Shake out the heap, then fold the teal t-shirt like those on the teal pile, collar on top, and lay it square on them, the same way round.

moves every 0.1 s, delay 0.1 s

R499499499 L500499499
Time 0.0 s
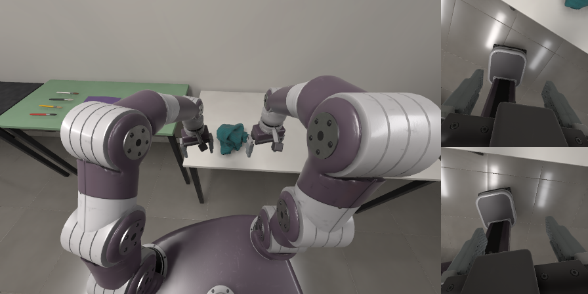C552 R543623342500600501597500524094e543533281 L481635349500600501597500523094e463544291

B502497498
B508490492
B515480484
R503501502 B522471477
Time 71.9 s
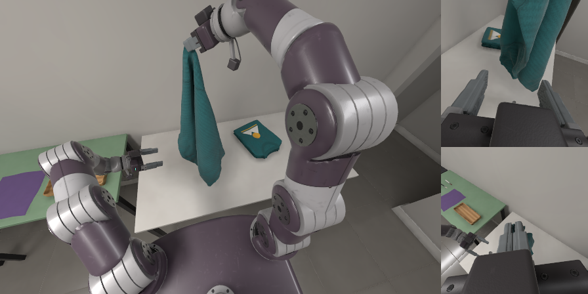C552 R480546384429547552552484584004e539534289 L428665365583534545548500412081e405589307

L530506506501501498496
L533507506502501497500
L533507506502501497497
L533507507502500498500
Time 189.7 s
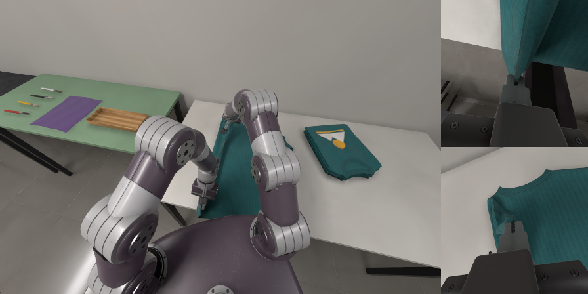C552 R523657424510577563594512469004e528567336 L485674306484592465597507475004e478559299

R518515495500506502500 L507506497
R518516494500506501500 L507506497
R518516494500506501500 L507506497501500501500
R517518495500506501500 L506507498
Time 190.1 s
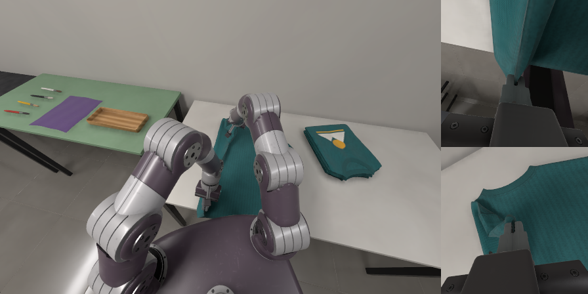C552 R531664422514578561591514461004e531570338 L488677305484592465596507475004e481561300

R516519495500506502500 L506507498
R515520495500506502500 L506507498500501500500
R515520495500506501500 L505508497
R513521495500506501500 L504509498500500501500
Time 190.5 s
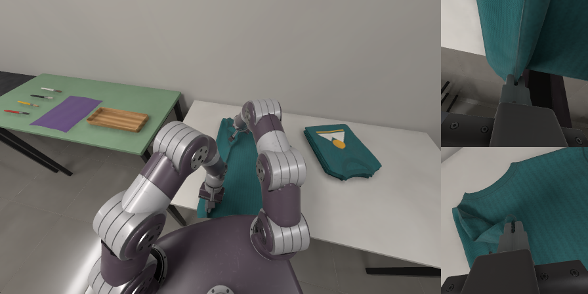C552 R538673421517578560587517453004e534576339 L491680305482592465596509474004e484564300

R511522496500506502500 L504508498
R508519497500505501500 L503507498
R505514497500503501500 L501505499
hold
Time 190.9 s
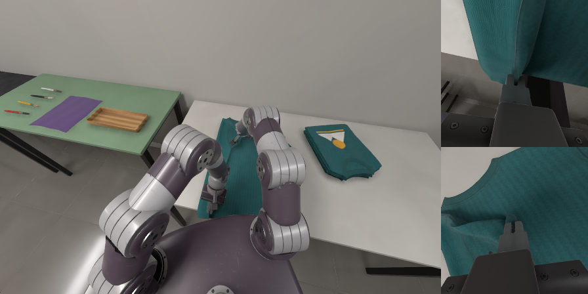C552 R542682420520579558583518447004e535583341 L493684304482592465596509474004e487567301

L499500499
R499499499
hold
hold
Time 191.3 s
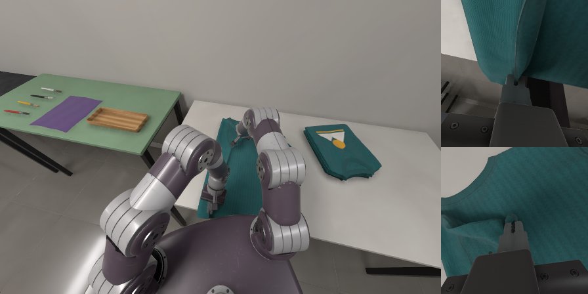C552 R543683420520579558582519446004e535584341 L493684304482592465596509474004e487568302

R497500499 L497501500
R496501499 L495501500
R495501500 L494501500
R496500500500500500516 L495501500501501500517
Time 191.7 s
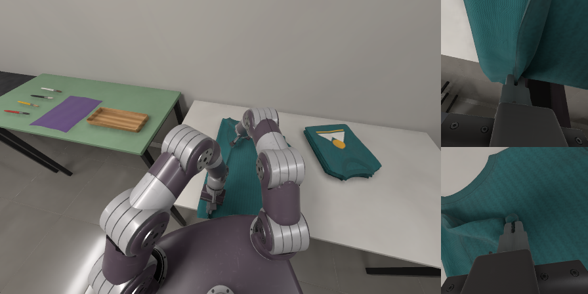C552 R542684420520579558582519446004e535585341 L491685305482592465596509474004e487568302

R498498499
R500497498500501500522 L500499499500500501522
R503495497 L503497498
R505493496500500500510 L505496498500500500510
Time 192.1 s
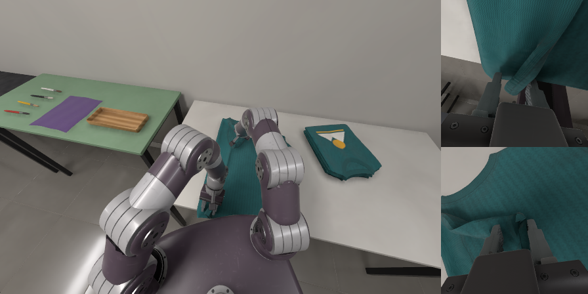C552 R541683420520579558582519446040e534585342 L491685305481592466596510474040e486568302

R506488494 L506491497
R505485493 L506487497
R502488495 L504490498
hold
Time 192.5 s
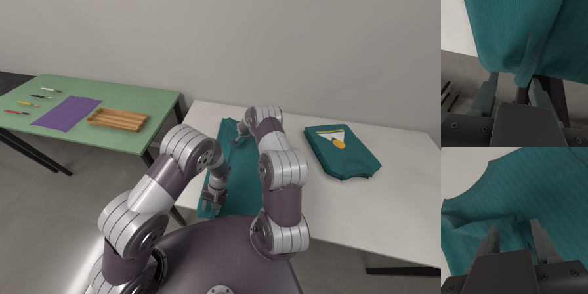C552 R544679418520579558582519446050e536581340 L494681304481592466596510474050e487566300

L499499499
hold
R500499499
hold
R499498499
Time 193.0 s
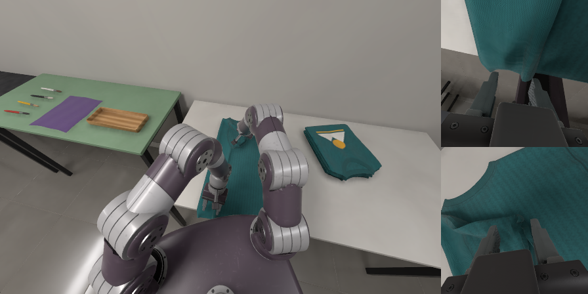C552 R544679418520579558582519446050e536580340 L494681304481592466596510474050e487565300

hold
hold
hold
R495493501502498500500 L499494501501500499500
R491487502504497501500 L498488503503499497500
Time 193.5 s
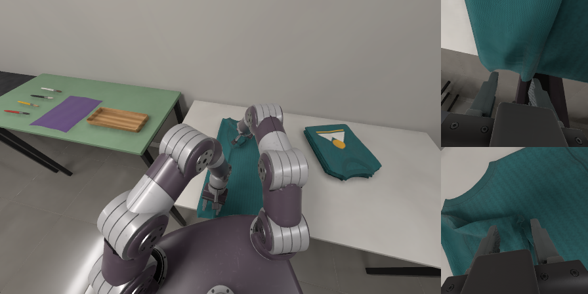C552 R544679418520579558582519446050e536580340 L494681304481592466596510474050e487565300

R486480503504495503500 L497482506504499496500
R482477503504494504500 L496477508505498495503
R480476501504493504500 L494475510505498494500
R481478498503492503500 L492477511505498494500
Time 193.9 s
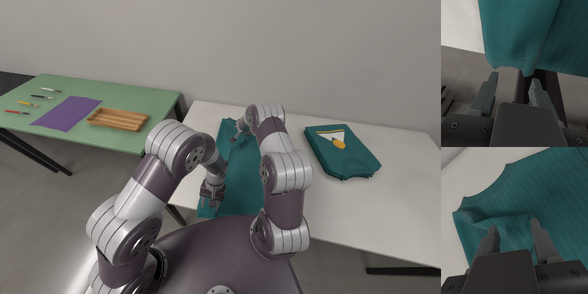C552 R538672420513577563585524453050e536577336 L493674307487595470597506476053e482559297

R481480496501492503500 L490480513506499495500
R482482494500493503500 L487484514507499496500
R483484491499493503500 L483488515507498497500
R483486489498492502500 L479489515507498498500
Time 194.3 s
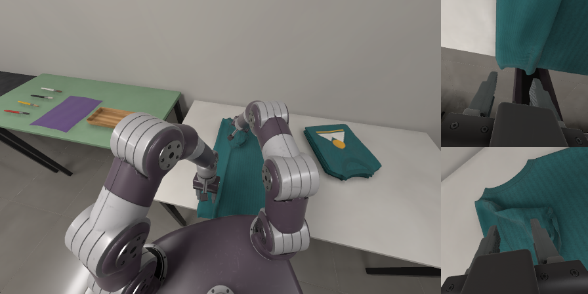C552 R531663419503575566588529463050e535571331 L489666313495598479598500478053e474551292

R485488487497492501500 L477490514507498499500
R486491484496492500500 L477492514507499500500
R488493482496492500500 L477493513506499500500
R490494481495492499500 L476493513506499500500
